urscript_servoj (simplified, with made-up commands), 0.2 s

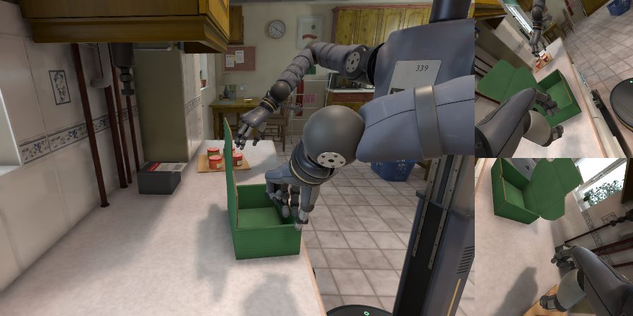R joints 12 101 -38 135 34 -28 36, 424 -343 1041, 27 -19 -94, 81 57 12, 68, tips 15 6 124, 24 88 125, 6 89 125, -10 41 66, -21 39 59. L joints 95 54 -111 102 -50 47 115, 476 149 1041, 0 -10 -99, 4 99 -10, 24, tips 15 -28 124, 24 -66 126, 6 -66 125, -10 -40 67, -22 -39 59. Torso joints 801. Base. Camera 680 547 1305, -22 -92 -32, -97 24 -1
right: servoj([0.2078, 1.7607, -0.6593, 2.3523, 0.5950, -0.4913, 0.6263])
right: rq_move(76)
right: set_thumb([0.015, 0.006, 0.124])
right: set_index([0.024, 0.088, 0.125])
right: set_middle([0.006, 0.089, 0.125])
right: set_ring([-0.010, 0.041, 0.066])
right: set_little([-0.021, 0.039, 0.059])
left: servoj([1.6654, 0.9338, -1.9362, 1.7798, -0.8716, 0.8229, 1.9986])
left: rq_move(193)
left: set_thumb([0.015, -0.028, 0.124])
left: set_index([0.024, -0.066, 0.126])
left: set_middle([0.006, -0.066, 0.125])
left: set_ring([-0.010, -0.040, 0.067])
left: set_little([-0.022, -0.039, 0.059])
set_torso([0.801])
set_base([0.000, 0.000, 0.0000])

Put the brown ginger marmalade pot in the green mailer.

right: servoj([0.2660, 1.8095, -0.7411, 2.3180, 0.5369, -0.5072, 0.7808])
right: rq_move(75)
right: set_thumb([0.015, 0.005, 0.124])
left: servoj([1.6652, 0.9333, -1.9361, 1.7788, -0.8713, 0.8230, 1.9982])
left: rq_move(192)
left: set_index([0.024, -0.067, 0.125])
left: set_middle([0.007, -0.066, 0.125])
left: set_ring([-0.010, -0.040, 0.066])
set_base([0.000, 0.000, 0.0002])
